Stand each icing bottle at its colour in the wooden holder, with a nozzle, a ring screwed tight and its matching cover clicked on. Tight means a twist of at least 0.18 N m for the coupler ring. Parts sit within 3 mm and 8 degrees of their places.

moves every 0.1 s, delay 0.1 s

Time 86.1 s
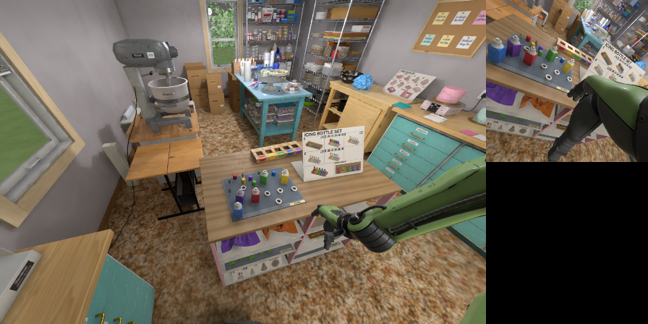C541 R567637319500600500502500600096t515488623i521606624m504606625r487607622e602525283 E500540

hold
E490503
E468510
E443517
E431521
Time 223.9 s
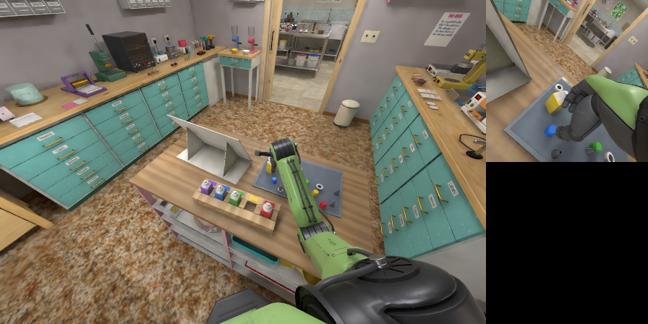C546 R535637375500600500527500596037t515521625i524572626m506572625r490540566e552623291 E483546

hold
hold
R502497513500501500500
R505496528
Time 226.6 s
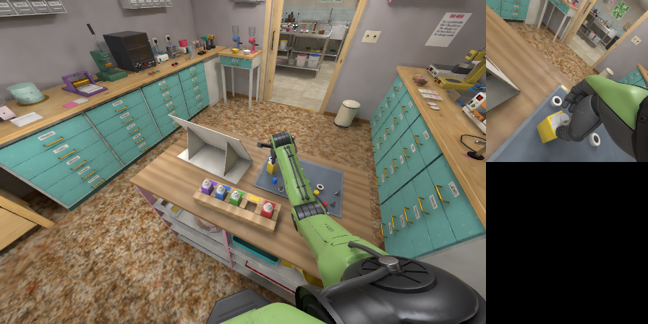C546 R540645396500600500527500596037t515521625i524572626m506572625r490540566e549615302 E483546

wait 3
Rt500506500i500494500m500495500
hold
Ri500494500m500495500
Rt499500500i500494500m500495500
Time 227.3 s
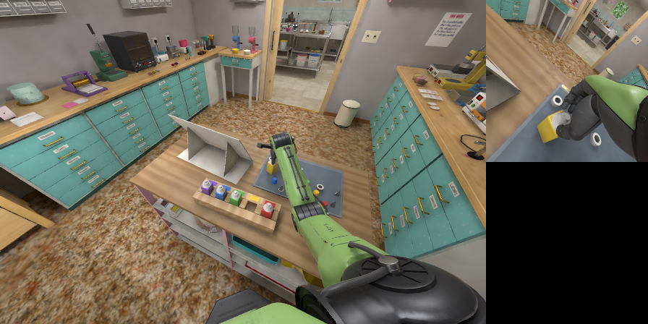C546 R540645396500600500527500596029t515525625i524568626m506569625r490540566e549616302 E483546

Rt500499500i500494500m500495500
Ri500494500m500495500
Ri500494500m500495500
Ri500494500m500495500
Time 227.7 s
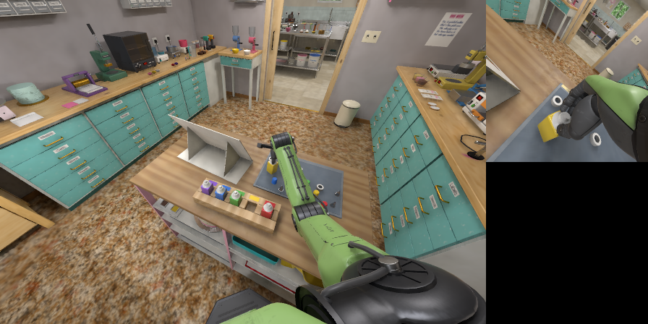C546 R540645396500600500527500596022t515525625i524561626m506563625r490540566e549616302 E483546

Ri500498500m500495500
Rm500495500
Rm500494500
Rt500509498i499494498m500498498r500500499
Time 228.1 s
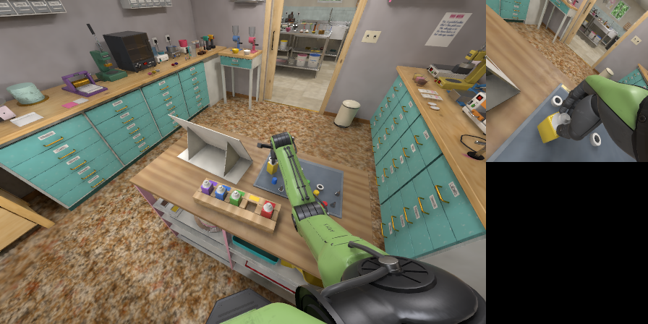C546 R540645396500600500527500596019t515524625i524558626m506558626r490540566e549616302 E483546

Rt501516496i498491497m500496497r500500497
Rt501521495i498490497m499494496
Rt501517496i498492497m499494497r500500497
Rt501513497i499493498m500495498r500500497
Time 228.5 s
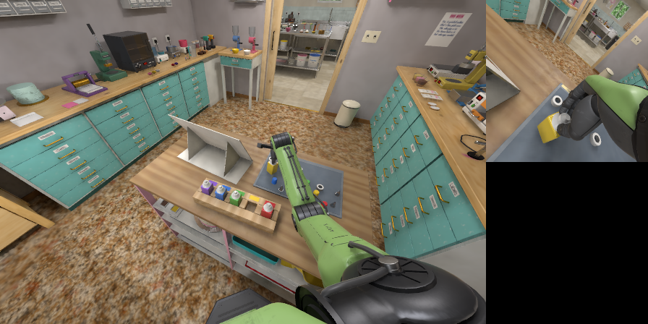C546 R540645396500600500527500596016t515526624i524556626m506557625r490540564e549616302 E483546

Rr500500497
Rr500500497
Rr500501497
R500494500
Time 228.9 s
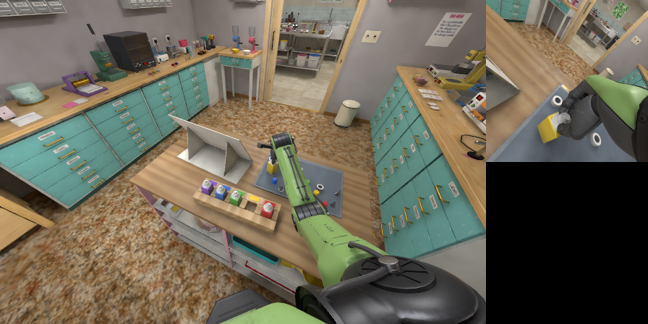C546 R540645396500600500527500596016t515526624i525556626m507558625r490540560e549616302 E483546

R500483500m499494497r500501497
R497473495t502514497i498492497r500501498
R491469484
R485475471500497500500t502515496i497491497m500493497r500501499
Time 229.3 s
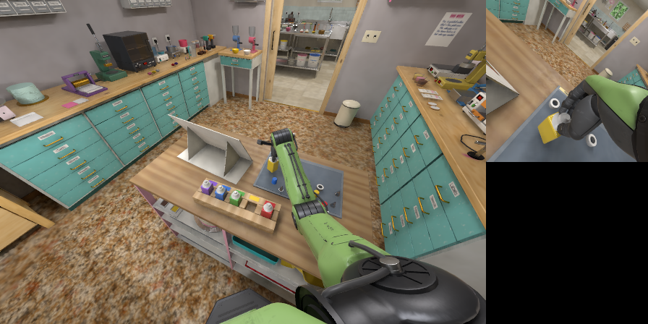C546 R539639395500600500527500596016t515526624i525556626m506558625r490541557e549615303 E483546

R479485460500495500500t502517495i497491496m500493496r500501499
R475494454499492500500t502518495i497490496m500492496r500501499
R474497452499490500500
R474498452499489500500
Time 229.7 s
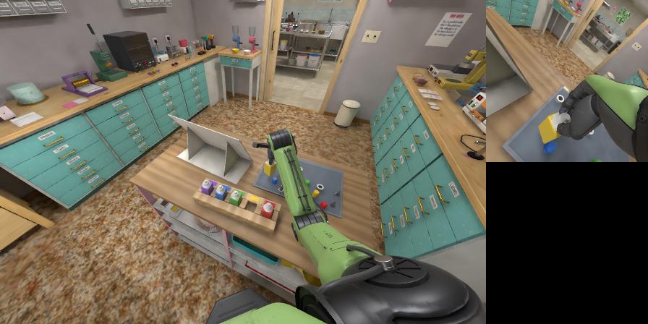C546 R531632380500600501521499598015t515527624i524557626m506557625r490542556e548621296 E483546

R473498452499488500500
R473498452499486500500
R473499452499485500500
R474500454499485500500
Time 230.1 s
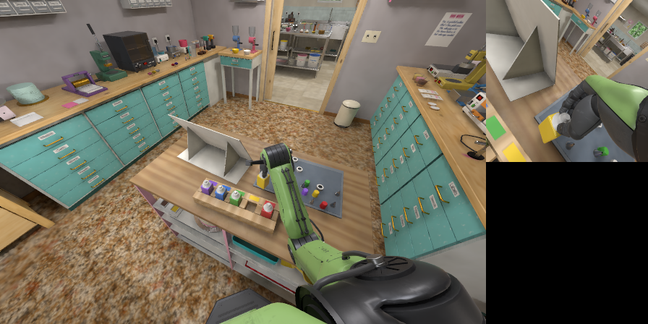C546 R521631361501600501503499600015t515527624i523557626m506557625r490543556e544629284 E483546

R476502457499485500500
R479504463499486500500
R483504471499489500500
R488503481500492501500
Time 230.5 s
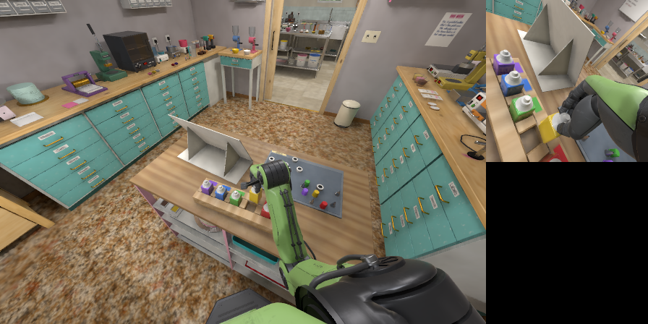C546 R511632343501600500482500598015t515527624i523557626m506557625r490543556e536634271 E483546

hold
R498500498
R499499500499500500500
hold
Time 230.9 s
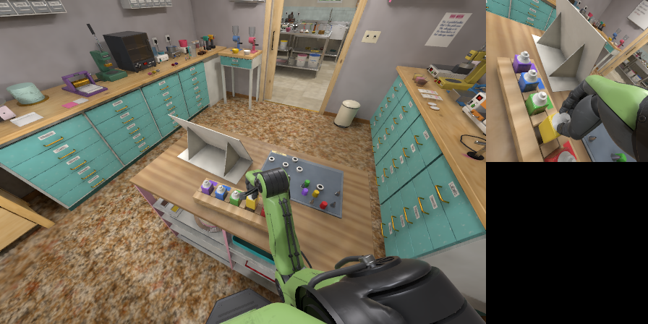C546 R508633338500600501475499597015t515527624i523557626m506557625r490543556e533635266 E483546

hold
R499501499
R498503499500499500500
R498505499500498500500
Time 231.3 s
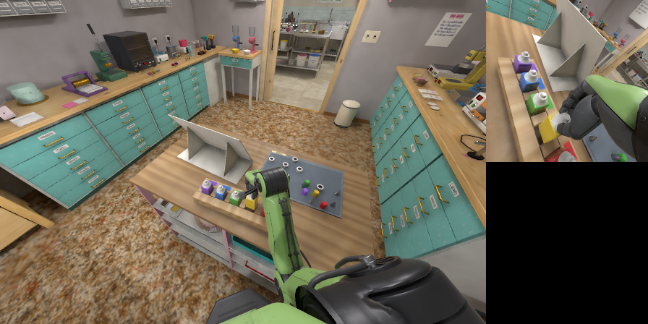C546 R508633338500600500475500597015t515527624i523557626m506557625r490543556e533635266 E483546

R497505499
R498504499500499500500
R499505500
R500505500
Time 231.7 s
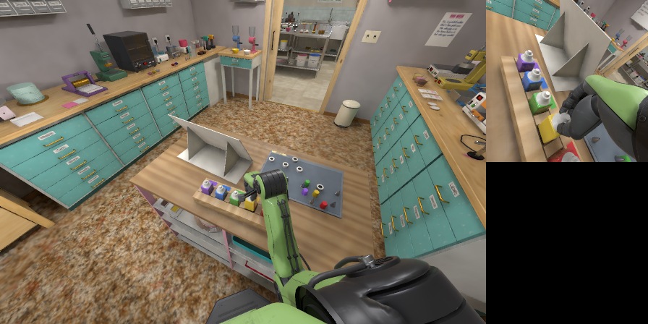C546 R507635338500600500473500596015t515527624i523557626m506557625r490543556e532636264 E483546

R500505500
R500505500
R500505500
R500505500t501518495m499493497
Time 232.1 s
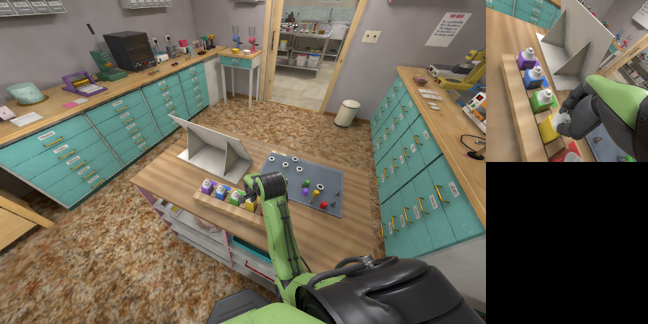C546 R507637338500600500473500596015t515527624i523557626m506557625r490543556e533636263 E483546

R500506500
R500506500
R500505499
R500505499
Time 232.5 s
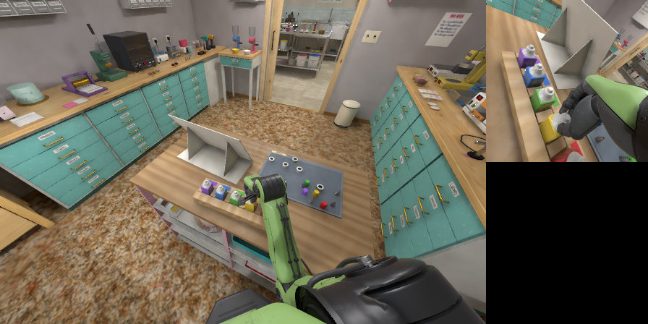C546 R507640338500600500473500596015t515527624i523557626m506557625r490543556e533636261 E483546

R500505500
R500505500
R500505500
R500504500
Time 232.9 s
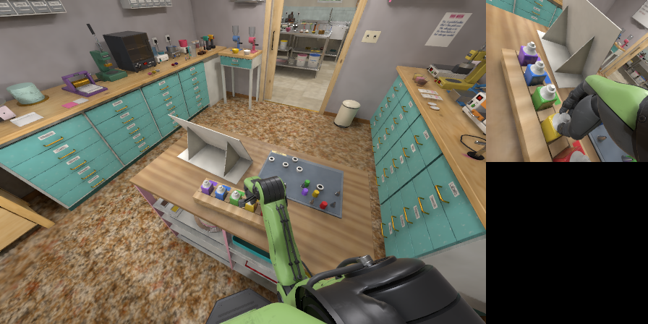C546 R507642338500600500473500596015t515527624i523557626m506557625r490543556e534637259 E483546

hold
hold
Rt501509498i499495498m500496498
Rt501500500i500499500m500499500
R499500500t500498500i500502500m500502500
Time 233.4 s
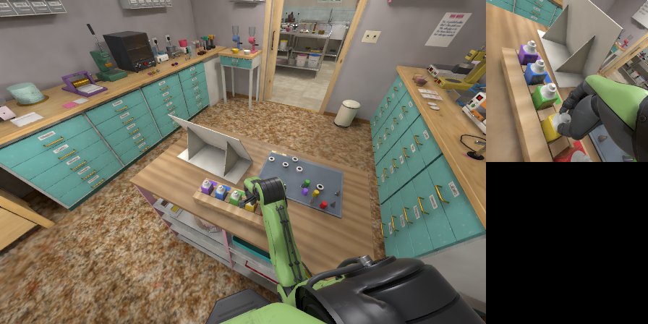C546 R507643338500600500473500596016t514526624i523557626m506558625r490543556e534637259 E483546

R499499500t500498500i500503500m500503500
R500493500t500497500i500504500m500504500
R500487499t500494500i500512500m500511500r500499502
R500489500t501492500i500513500m500512500r500499505
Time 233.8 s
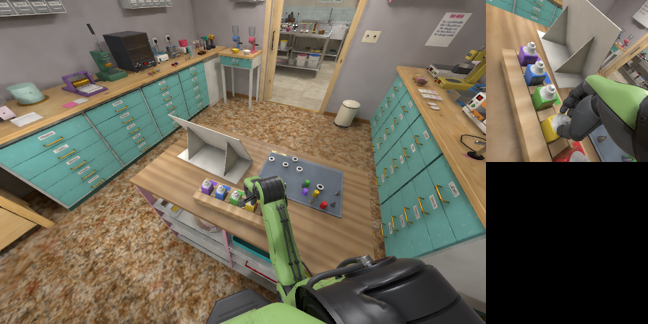C546 R507641338500600500473500596023t514523625i524560626m506561625r490543556e534637260 E483546

R500495500t501497500r500499506
Rt501502500r500499506
Rr500499505
Rr500499504
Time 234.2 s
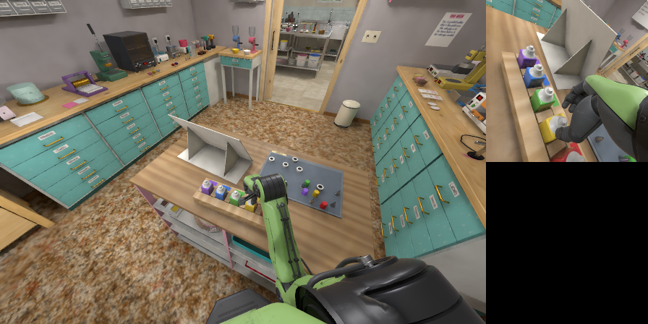C546 R507639338500600500473500596038t515519625i523572626m506572625r490541563e533636261 E483546

R500495500e500495500
R500488500m501500500e500488500
R500484500e500483500
R500486500e500485499
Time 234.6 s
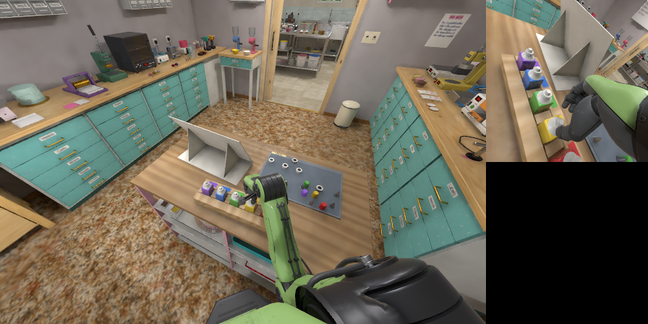C546 R507639338500600500473500596036t515521625i523572626m506572625r490540566e533637262 E483546

R500493500e500492499
hold
R500500500
hold
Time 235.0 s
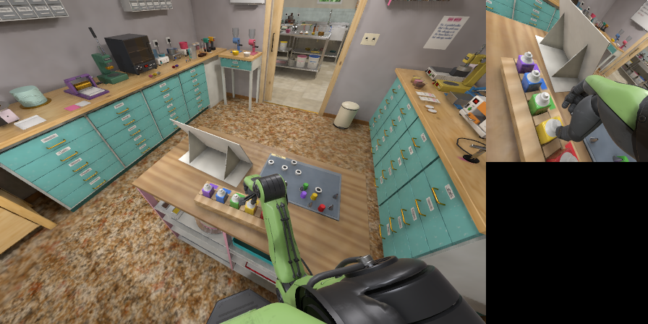C546 R507639338500600500473500596036t515521625i523572626m507572625r490540566e533636261 E483546

hold
hold
Rt500497501i500504501m499497499
Rt500488502i498515502m498484488
Rt500476500i496525500m499475472
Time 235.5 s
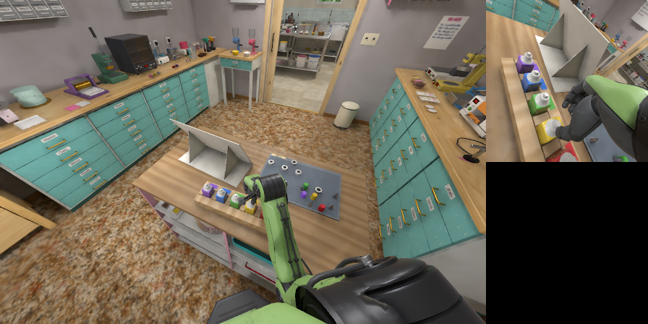C546 R507639338500600500473500596038t515519625i523575626m506570624r490540566e533636261 E483546

Rt500472498i494526497m500476456
Rt500478497i494519496m502487463
hold
Rm500500492
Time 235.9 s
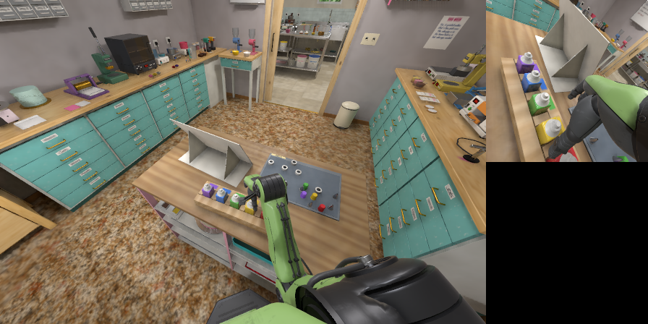C546 R507639338500600500473500596069t515490624i517604624m506543579r490540566e533636261 E483546

Ri499500500
hold
hold
R514500506500508500500t500508501i500497501
R530500513500517500500t500516501i500489501
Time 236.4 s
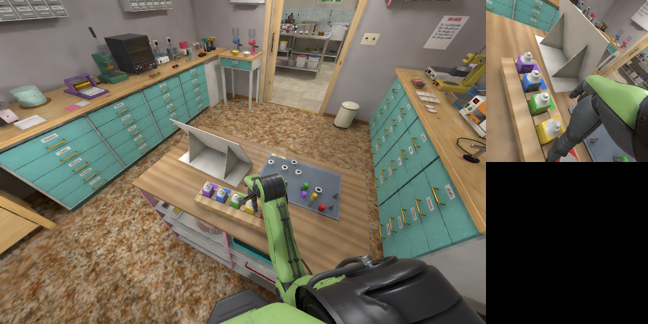C546 R507639338500600500473500596072t515488623i515605624m506544574r490540566e533636261 E483546

R542501519500522500500t500515501
R547503521500525500500t500512500i500486500
R550506522500526500500t499513500i499487500
R550508521500526500500t499514500i499486500
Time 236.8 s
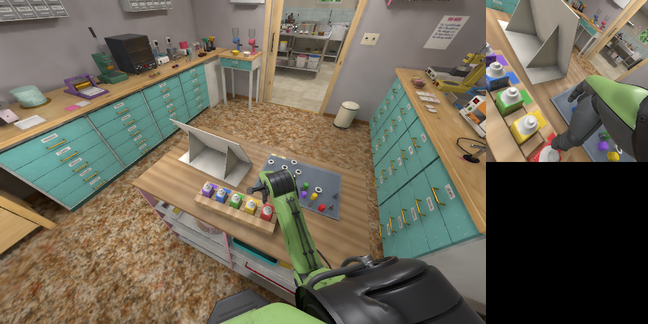C546 R523640344500600500502500600049t516504624i515593625m506544574r490540566e549634267 E483546

R551508522500526500500t500514500i500487500
R551509522500526500500t500511500i500487500
R551510522501525500500t500501500i500495500
R550512521501525499500t500502500i500495500m500500499
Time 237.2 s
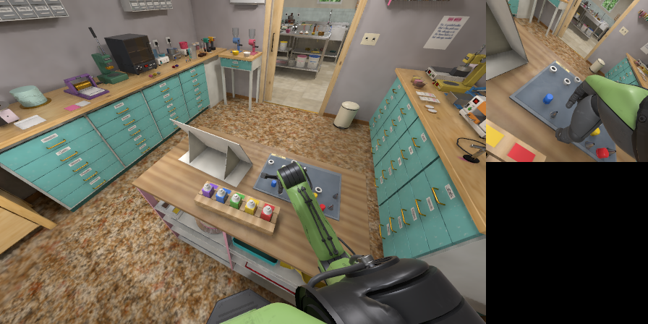C546 R544643353499600499540501592025t515520624i515576625m506544574r490540566e565628272 E483546

R550513520500524499500m500500501
R549515520500523499500t500504500i500496500m500500501
R549516520500521499500t500502500i500498500m500500501
R548517520500519499500t501509498i501492498m500500498r500500499
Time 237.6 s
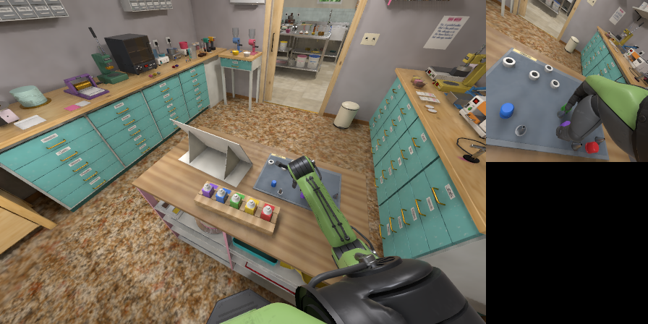C546 R564649362499600500569501572021t515522624i515571625m506543574r490540566e574622278 E483546

R545517519501516500500t500502500i500498500m500501500r500500501
R540516516501514500500t501508499i501493499m500500498r500500499
R533513512500510500500t500499500i500501500m500500501r500500501
R525509509500506499500t499498501i499502501
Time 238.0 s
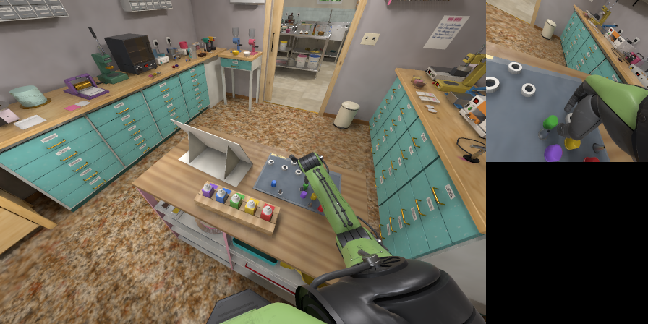C546 R583657370499600500585501552013t515527624i516567625m506544573r490540566e577618284 E483546

R514504505
R505501501501501500500i499502501
Rt500499500
hold
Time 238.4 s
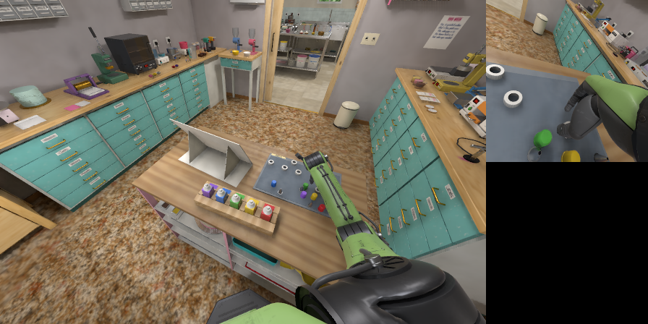C546 R590660373500600500588500547016t515525625i515569626m506543574r490540566e577616286 E483546

hold
hold
B500500494
B500500480
R500500499 B500500463
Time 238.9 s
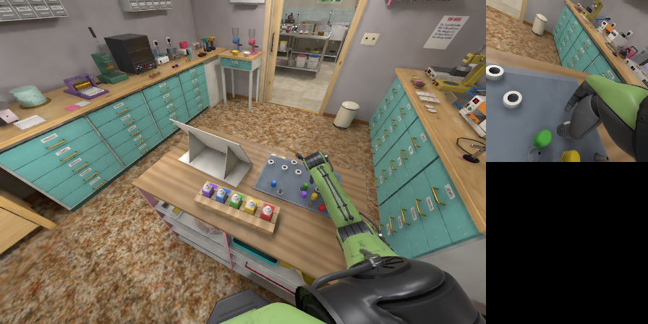C546 R590659372500600500588500547017t515525625i515569626m506543574r490540566e578616286 E483546

R501500499500500500500 B500500451
B500500450
B500500461
R499500500 B500500480
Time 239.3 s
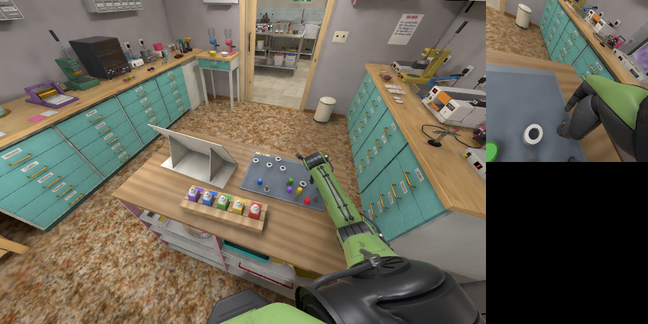C546 R590660372500600500588500547017t515525625i515569626m506543574r490540566e577616286 E483546

hold
R498500501
hold
hold
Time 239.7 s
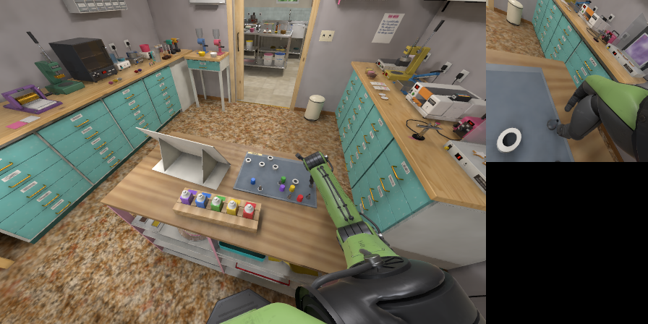C546 R590660372500600500588500547017t515525625i515569626m506543574r490540566e578616286 E483546

hold
R499509501500496500500
R497518503500492500500
R498520502500492500500
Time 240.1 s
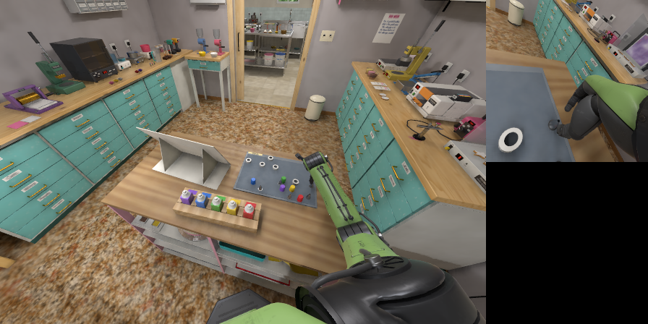C546 R590661373500600500587500549017t515525625i515569626m506543574r490540566e577616286 E483546

R499518500500494500500
R500514499500495500500
R500511500500496500500
R500506500
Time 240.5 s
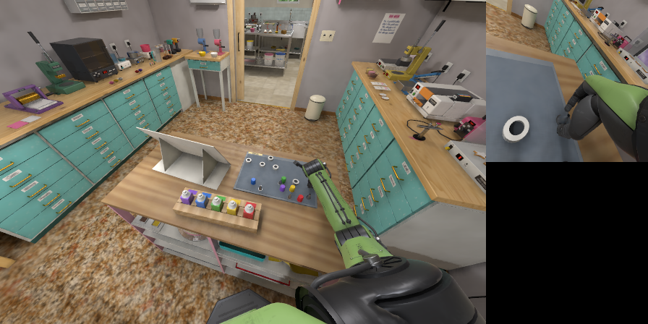C546 R589669373500600500582500557017t515525625i515569626m506543574r490540566e576618284 E483546

hold
hold
R500500500t500505500i500495500
Rt500506500i500494500
